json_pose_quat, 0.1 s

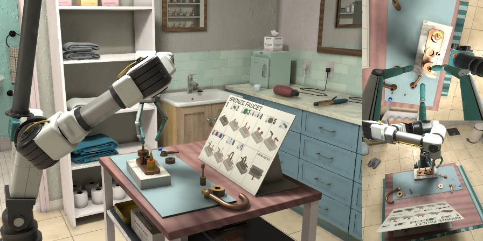R 469 -22 140, 0 0 -100, -93 37 0, 54, tips 0 -34 199, 29 17 199, -29 17 199. Base. Camera -34 -1403 581, 41 88 -25, 91 -42 -1
{"arm": {"position": [0.469, -0.022, 0.140], "rotation": [0.000, 0.563, -0.827, 0.000], "gripper": 0.054, "thumb": [0.000, -0.034, 0.199], "index": [0.029, 0.017, 0.199], "middle": [-0.029, 0.017, 0.199]}, "base": [0.000, 0.000, 0.000]}

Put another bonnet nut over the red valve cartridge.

{"arm": {"position": [0.523, 0.002, 0.131], "rotation": [-0.001, 0.701, -0.713, 0.000], "gripper": 0.055}}
